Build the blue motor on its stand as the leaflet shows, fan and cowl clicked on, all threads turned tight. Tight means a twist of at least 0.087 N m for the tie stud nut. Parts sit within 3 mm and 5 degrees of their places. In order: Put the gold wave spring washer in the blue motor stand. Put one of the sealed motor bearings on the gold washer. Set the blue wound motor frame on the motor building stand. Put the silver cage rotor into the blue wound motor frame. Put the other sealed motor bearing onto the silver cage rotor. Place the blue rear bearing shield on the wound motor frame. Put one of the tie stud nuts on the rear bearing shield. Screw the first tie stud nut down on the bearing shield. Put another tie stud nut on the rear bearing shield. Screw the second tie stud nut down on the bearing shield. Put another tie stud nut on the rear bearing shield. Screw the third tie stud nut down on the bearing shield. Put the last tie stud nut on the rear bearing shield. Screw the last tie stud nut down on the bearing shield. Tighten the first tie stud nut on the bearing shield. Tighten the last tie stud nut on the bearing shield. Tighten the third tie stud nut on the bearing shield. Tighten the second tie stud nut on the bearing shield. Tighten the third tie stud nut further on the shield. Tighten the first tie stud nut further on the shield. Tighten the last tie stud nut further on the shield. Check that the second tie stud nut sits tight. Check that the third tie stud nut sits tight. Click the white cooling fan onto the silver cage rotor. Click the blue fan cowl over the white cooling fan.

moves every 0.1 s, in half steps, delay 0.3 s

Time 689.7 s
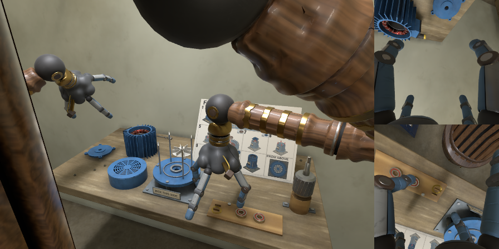C522 R517619397500600500423500564126t500423679i646500658m500568679r354500657e592544325 L396563485505557582427558464196t500610679i610500679m500390679r390500679e313567376

R498510499500510500500t500512500m500487500
R501508498500510500500t500512500m500487495
R501508498500510500500t500512500m500487490
R499508497500508500500t500512500m500489488
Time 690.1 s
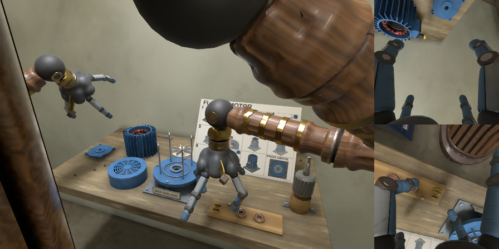C522 R517623396500600500431500572100t500434679i646500658m500553679r354500657e590548323 L396563485505557582427558464196t500610679i610500679m500390679r390500679e313567376

R499506497500506500500t500513497m500490489
Rt500513491m500496493
Rt500511489m500496497
Rt500511488m500498499
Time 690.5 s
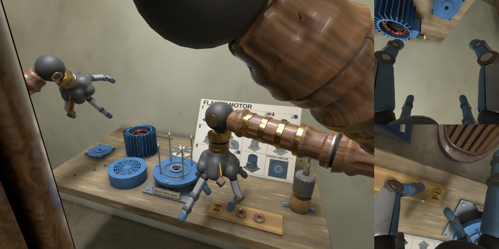C522 R517625396500600500435500576068t500450679i646500658m500537668r354500657e589550321 L396563485505557582427558464196t500610679i610500679m500390679r390500679e313567376

Rt500506497i499500501m500497498r502500502
Rt500499501i500500499m500499500r500499500
Rt500500498r499500500
Rt500502495
